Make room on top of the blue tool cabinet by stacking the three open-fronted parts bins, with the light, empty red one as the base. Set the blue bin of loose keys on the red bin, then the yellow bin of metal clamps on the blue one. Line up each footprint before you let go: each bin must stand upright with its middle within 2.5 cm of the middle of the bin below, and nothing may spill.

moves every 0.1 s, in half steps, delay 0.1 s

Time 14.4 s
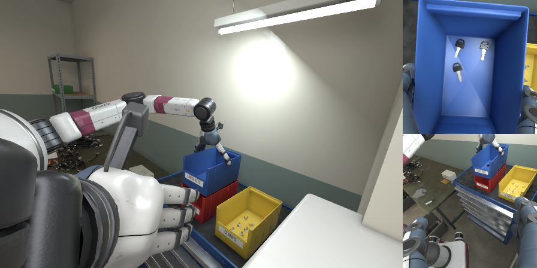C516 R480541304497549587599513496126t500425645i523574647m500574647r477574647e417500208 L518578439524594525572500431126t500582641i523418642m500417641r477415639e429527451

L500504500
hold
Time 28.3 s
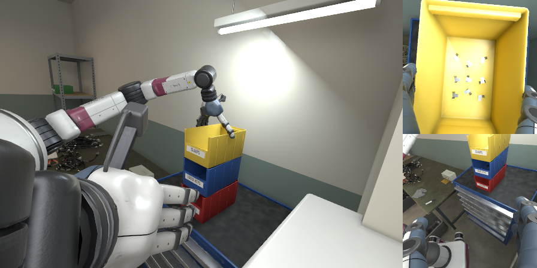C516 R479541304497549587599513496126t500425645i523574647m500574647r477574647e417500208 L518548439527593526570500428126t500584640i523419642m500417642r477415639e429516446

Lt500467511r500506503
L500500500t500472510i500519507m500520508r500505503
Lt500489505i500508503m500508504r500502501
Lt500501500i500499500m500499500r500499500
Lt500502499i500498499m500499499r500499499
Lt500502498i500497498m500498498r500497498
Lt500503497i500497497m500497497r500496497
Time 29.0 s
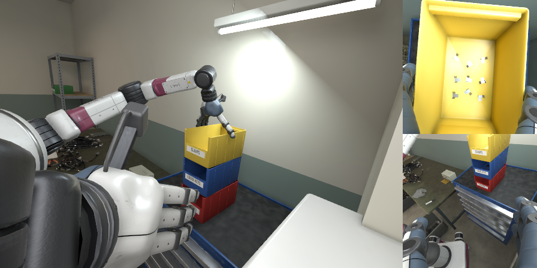C516 R479541304497549587599513496126t500425645i523574647m500574647r477574647e417500208 L518548439527593526570500428126t500587638i523417642m500415640r477413638e429516445

Lt500507494i500492494m500492494r500491495
Lm500494495r500494496
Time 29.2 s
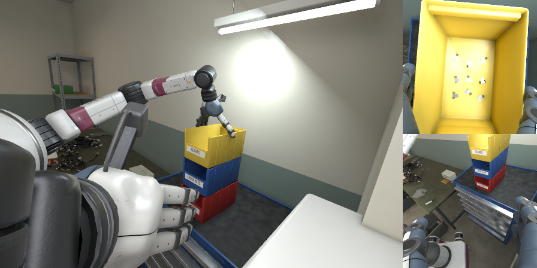C516 R479541304497549587599513496126t500425645i523574647m500574647r477574647e417500208 L518548439527593526570500428126t500588637i523415640m500414639r477411636e429516446

Lt500504497i500494496m500496497r500498499
Lt500502499r500502501
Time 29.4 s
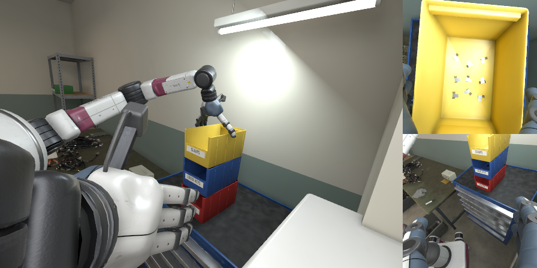C516 R479541304497549587599513496126t500425645i523574647m500574647r477574647e417500208 L518548439527593526570500428126t500592634i523410636m500409635r477406634e429516446

hold
L500492500
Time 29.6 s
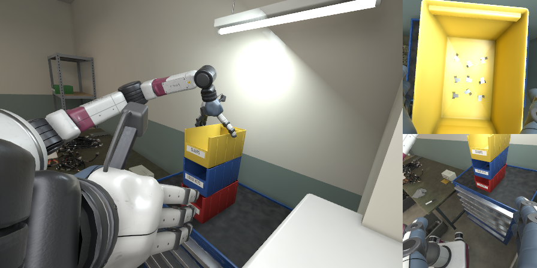C516 R479541304497549587599513496126t500425645i523574647m500574647r477574647e417500208 L518548439527593526570500428126t500594633i523408635m500408635r477407634e429516446

L500480500
L491460495500502500500
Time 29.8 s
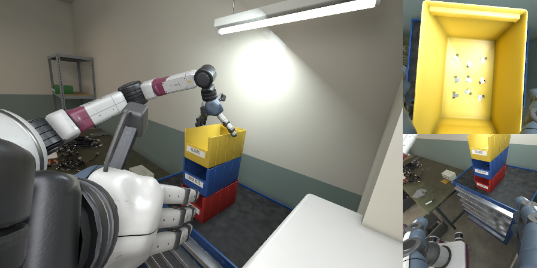C516 R479541304497549587599513496126t500425645i523574647m500574647r477574647e417500208 L518546439527593526570500428126t500594633i523408635m500408635r477408635e429515445

L480442489501504498500
L451442475504510495500
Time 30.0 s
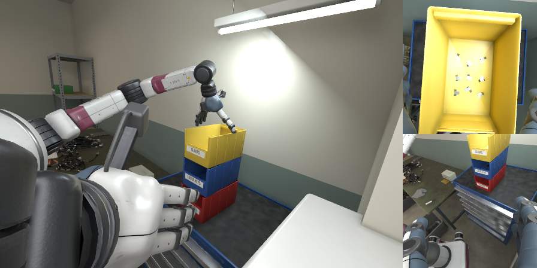C516 R480541304497549587599513496126t500425645i523574647m500574647r477574647e417500208 L516540438528592526569500427126t500594633i523408635m500408635r477408635e428513445

L422454461506516494500
L403468457507518492500
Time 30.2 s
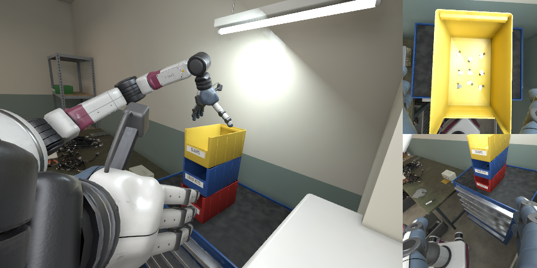C516 R480541304497549587599513496126t500425645i523574647m500574647r477574647e417500208 L508535434532591527564500423126t500594633i523408635m500408635r477408635e422512448

L398480453506518489500
L400488452505518491500
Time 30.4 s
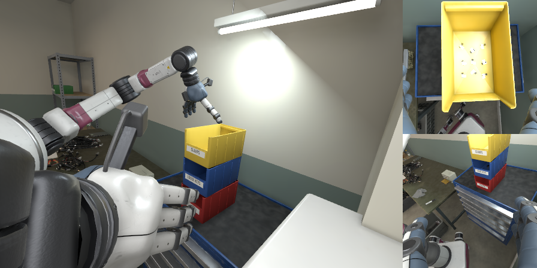C516 R479541304497549587599513496126t500425645i523574647m500574647r477574647e417500208 L498532429538589527559499419126t500594633i523408635m500408635r477408635e415513453

L406490454506516494500
L425492464503510497500
